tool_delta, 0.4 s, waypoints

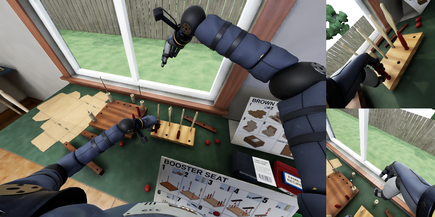R 0 245 521, -38 92 3, 1 -3 100, 25, tips 15 19 124, 15 74 125, 6 43 74, -10 40 66, -22 39 60. L -49 601 365, 17 97 16, -72 23 -65, 9, tips 16 -34 124, 24 -60 125, 6 -55 125, -10 -41 61, -21 -40 56. Base. Head 7 48. Camera 677, 0 75 66, 100 0 0

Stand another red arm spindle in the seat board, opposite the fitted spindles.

R500500500500500500501t500500500i500500500m500501499r500500500l500501500 L501496485500500500491t501489496i499506498m500505498r500499496l500500497 B500500500 E500500
